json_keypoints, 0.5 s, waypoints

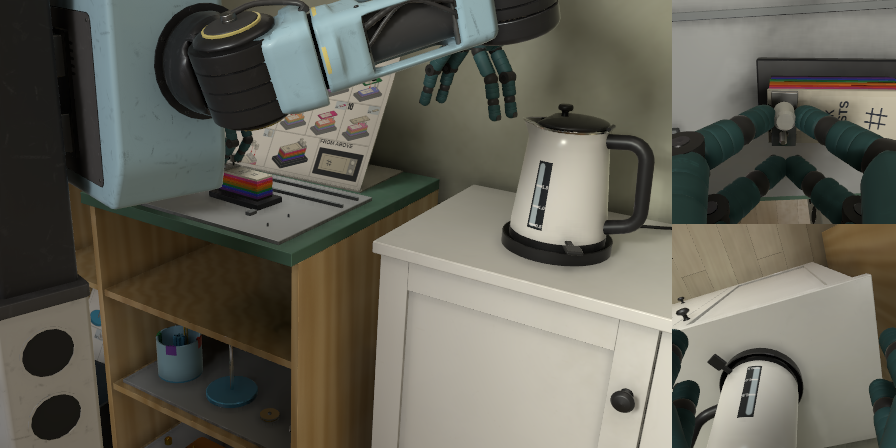R 507 -160 260, 0 0 -100, 0 100 0, 112, tips 19 -66 131, 19 66 131, -19 66 131, -19 -66 131. L 400 327 90, 0 0 -100, 21 -98 0, 9, tips 19 13 131, 19 -12 131, -19 -5 131, -19 7 131. Base. Camera -339 -850 463, 62 71 -35, 76 -65 2
{"right": {"points": [507.7, -160.4, 380.5, 507.4, -226.3, 260.6, 507.5, -94.6, 260.4], "thumb": [18.6, -65.8, 131.2], "index": [18.6, 65.7, 131.2], "middle": [-18.6, 65.7, 131.2], "ring": [-18.6, -65.7, 131.2]}, "left": {"points": [399.4, 327.3, 209.6, 402.5, 313.2, 89.6, 396.5, 341.5, 89.7], "thumb": [18.5, 12.9, 130.7], "index": [18.6, -12.2, 130.6], "middle": [-18.6, -4.9, 130.7], "ring": [-18.6, 7.4, 130.9]}, "base": [0.0, 0.0, 0.000]}

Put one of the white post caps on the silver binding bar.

{"right": {"points": [507.9, -160.5, 380.4, 507.5, -226.4, 260.4, 507.6, -94.7, 260.4]}, "left": {"points": [399.6, 327.3, 206.0, 401.8, 317.5, 86.0, 397.7, 337.1, 86.0], "thumb": [18.5, 9.7, 129.2], "index": [18.6, -5.5, 128.1], "middle": [-18.6, 1.0, 127.6], "ring": [-18.6, 1.3, 128.5]}, "base": [0.0, 0.1, 0.000]}
